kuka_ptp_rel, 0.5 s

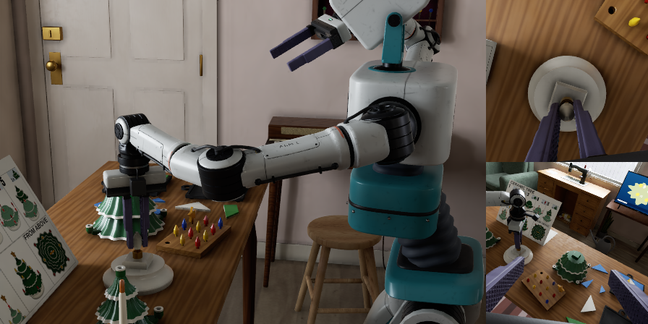R joints 19 104 38 142 -68 59 32, 357 -178 462, 75 45 -50, 56 -83 9, 128. L joints 76 31 -71 68 -106 96 -18, 579 231 95, 0 0 -100, -79 -61 0, 21. Torso joints 316. Base. Camera -58 1443 689, 29 -91 -29, -95 -31 1

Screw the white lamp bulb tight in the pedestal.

R: PTP_REL {A1 0.05, A2 -0.01, A3 0.02, A4 0.02, A5 0.03, A6 0.04, A7 0.02}
L: PTP_REL {A1 1.84, A2 0.97, A3 -3.66, A4 0.57, A5 2.88, A6 -2.04, A7 -57.90}
L: GRIP(15.5)
